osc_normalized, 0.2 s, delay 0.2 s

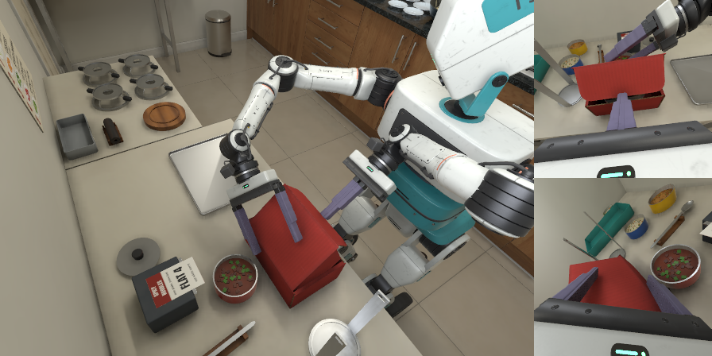R 554 -10 126, 1 85 -52, 60 -42 -68, 114. L 400 -12 142, 77 3 -64, 4 -100 0, 0. Base. Camera 787 275 778, -37 -55 -75, -87 50 6

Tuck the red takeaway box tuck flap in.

[-0.008, -0.004, -0.007, -0.002, -0.058, 0.034, -0.72, 0.048, 0.007, -0.030, 0.005, -0.004, -0.016, 0.98, 0.000, 0.000, 0.000]
